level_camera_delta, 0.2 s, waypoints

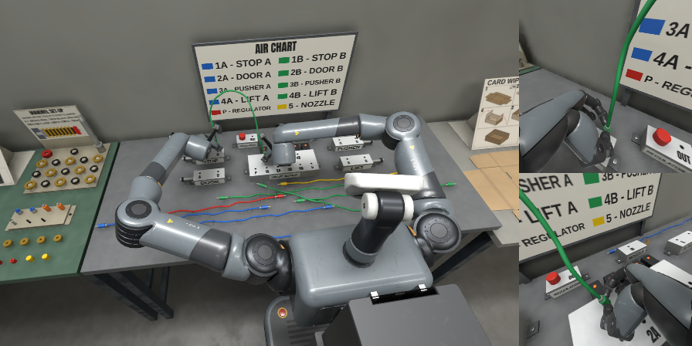R 1 802 749, -59 76 28, 61 20 76, 0, tips 13 35 106, 25 56 110, 6 46 63, -14 43 56. L -195 786 798, 49 75 45, 76 -11 -64, 1, tips 17 -33 108, 25 -56 110, 6 -46 63, -14 -43 57. Base. Camera 854, -2 77 64, 100 3 0

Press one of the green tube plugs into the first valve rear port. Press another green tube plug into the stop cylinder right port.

R500500500t505510495i499490494m500500499r500500500 L500502500500500500499t503489495i499512491m500500499r500500500 B500500500
